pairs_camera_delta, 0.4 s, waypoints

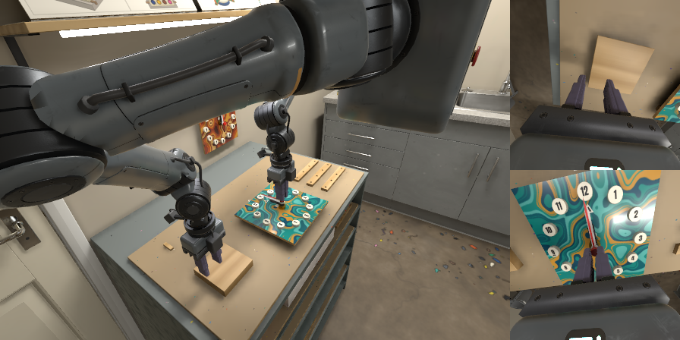R 92 86 869, 7 85 52, 59 -46 66, 11. L -113 238 644, 7 85 52, 59 -46 67, 36. Base. Camera 633, -7 -85 -52

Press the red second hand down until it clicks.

R: position x=+0 y=+7 z=+4 rotation rx=-0.2 ry=+0.1 rz=+0.5 grip=-1 | L: position x=+0 y=+0 z=+0 rotation rx=+0.2 ry=-0.8 rz=-0.2 | base forward=+0 left=+0 turn_left=+0.0
